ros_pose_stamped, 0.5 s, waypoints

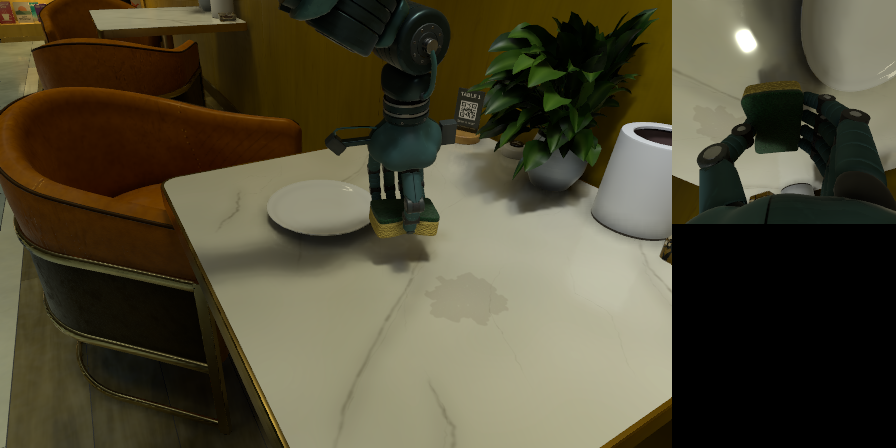R 774 -74 836, 14 6 -99, 34 93 11, 49, tips 0 -40 145, 35 27 147, 12 27 147, -12 27 147, -35 27 147. Camera 399 -550 1174, 41 74 -53, 88 -47 2
pose: {position: {x: 0.7740, y: -0.0739, z: 0.8357}, orientation: {x: 0.177, y: 0.981, z: 0.043, w: 0.062}}
gripper: {position: 0.0488}
thumb: {thumb_x: 0.0000, thumb_y: -0.0402, thumb_z: 0.1447}
index: {index_x: 0.0345, index_y: 0.0267, index_z: 0.1469}
middle: {middle_x: 0.0115, middle_y: 0.0268, middle_z: 0.1470}
ring: {ring_x: -0.0115, ring_y: 0.0268, ring_z: 0.1471}
little: {little_x: -0.0345, little_y: 0.0268, little_z: 0.1469}

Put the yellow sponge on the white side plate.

pose: {position: {x: 0.7638, y: -0.0404, z: 0.8355}, orientation: {x: 0.177, y: 0.981, z: 0.043, w: 0.062}}
gripper: {position: 0.0335}
thumb: {thumb_x: 0.0000, thumb_y: -0.0343, thumb_z: 0.1437}
index: {index_x: 0.0345, index_y: 0.0256, index_z: 0.1464}
middle: {middle_x: 0.0115, middle_y: 0.0248, middle_z: 0.1467}
ring: {ring_x: -0.0115, ring_y: 0.0257, ring_z: 0.1466}
little: {little_x: -0.0345, little_y: 0.0255, little_z: 0.1464}
